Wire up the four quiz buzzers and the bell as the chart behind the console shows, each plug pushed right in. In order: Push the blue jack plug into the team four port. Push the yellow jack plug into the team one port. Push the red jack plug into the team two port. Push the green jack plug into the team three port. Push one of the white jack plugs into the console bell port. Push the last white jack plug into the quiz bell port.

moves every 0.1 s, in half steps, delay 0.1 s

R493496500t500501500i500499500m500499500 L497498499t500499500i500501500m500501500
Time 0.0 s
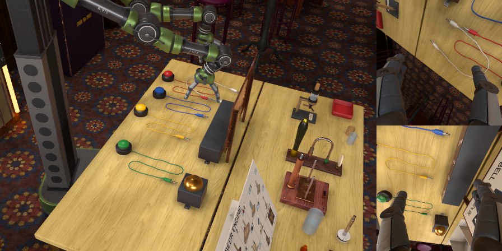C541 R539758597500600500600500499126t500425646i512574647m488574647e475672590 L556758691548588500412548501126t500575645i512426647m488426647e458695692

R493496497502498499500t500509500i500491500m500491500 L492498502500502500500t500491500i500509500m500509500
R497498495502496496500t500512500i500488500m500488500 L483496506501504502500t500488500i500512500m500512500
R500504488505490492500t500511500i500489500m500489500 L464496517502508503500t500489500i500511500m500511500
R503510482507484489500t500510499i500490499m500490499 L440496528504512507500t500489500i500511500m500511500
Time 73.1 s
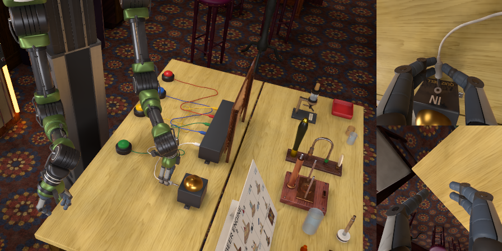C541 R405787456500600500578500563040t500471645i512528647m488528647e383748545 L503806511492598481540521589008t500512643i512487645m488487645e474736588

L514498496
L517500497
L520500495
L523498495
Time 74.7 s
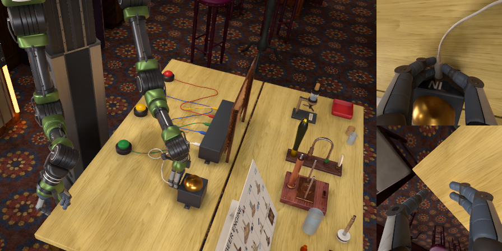C541 R404787456500600500578500563040t500471645i512528647m488528647e383748544 L513806507491598481541521589008t500512643i512487645m488487645e481729580

hold
hold
hold
hold
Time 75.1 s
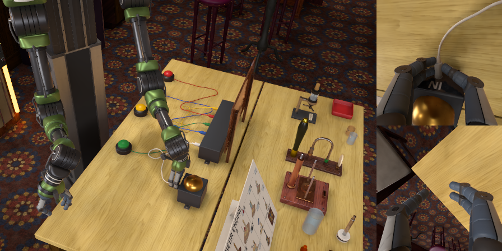C541 R405787456500600500578500563040t500471645i512528647m488528647e383748544 L513806507491598481540521589008t500511643i512487645m488487645e480731582

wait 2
Lt500479488i500518492m500517492
Lt500493497i500506498m500506498
Lt500501500i500499500m500499500
Lt500502500i500498500m500498500
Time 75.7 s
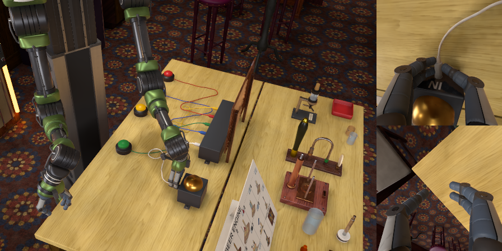C541 R405787456500600500578500563040t500471645i512528647m488528647e383748545 L513806507492598481540521589010t500512643i512486646m488486645e480731582

Lt500502500i500498500m500498500
hold
L499498503t500504500i500496500m500497500
L495492503499502498500t500512501i500488500m500490500
L491484505496502498500t500512502i500487500m500490501
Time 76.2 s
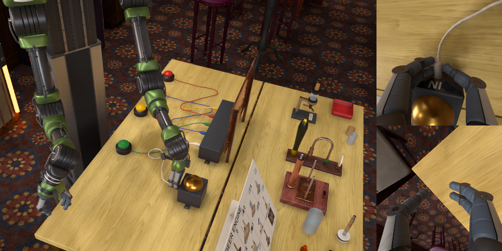C541 R405787456500600500578500563040t500471645i512528647m488528647e383748545 L513806507492598481540521589017t500516643i512482646m488482645e480731582

L480468510492504498500t500510502i500492501m500492501
L469454514486504497500m500496501
L450440521482506494500
L433432529479508492500
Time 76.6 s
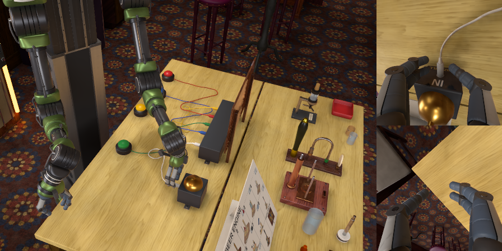C541 R405787456500600500578500563040t500471645i512528647m488528647e383748545 L510801508493597476542524587038t500528645i512472647m488473646e477734586

L418432534476510491500t500501500m500499500
L410438536474510492500
L413450537475510494500
L424460533480508494500
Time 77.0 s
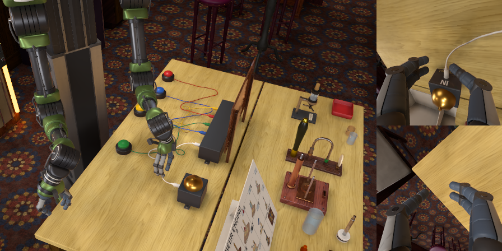C541 R405787456500600500578500563040t500471645i512528647m488528647e383748544 L496790514497593463548534581040t500529645i512472647m488472647e467745603

L443472526485506495500
L461482517489504497500
hold
L489496505
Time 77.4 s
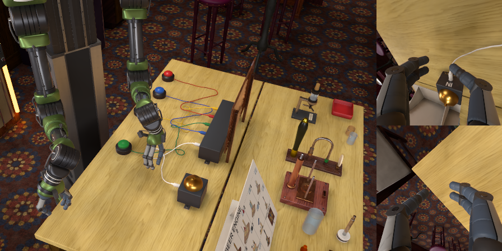C541 R405787456500600500578500563040t500471645i512528647m488528647e383748544 L489786516498590457551538577040t500529645i512472647m488472647e464747609

hold
hold
L499498503
hold
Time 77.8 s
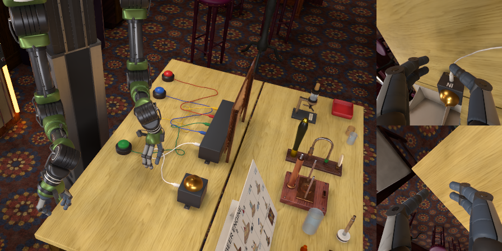C541 R405787456500600500578500563040t500471645i512528647m488528647e383748544 L488786516497590456551539576040t500529645i512472647m488472647e464747610

hold
hold
hold
hold
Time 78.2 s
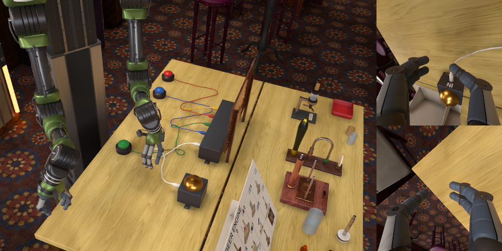C541 R405787456500600500578500563040t500471645i512528647m488528647e383748544 L488786517497590456551539576040t500529645i512472647m488472647e464747610

hold
hold
hold
hold
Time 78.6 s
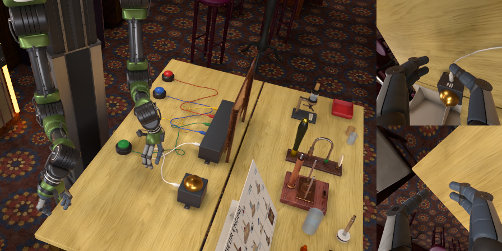C541 R405787456500600500578500563040t500471645i512528647m488528647e383748544 L488786517497590456551539576040t500529645i512472647m488472647e464747610

done
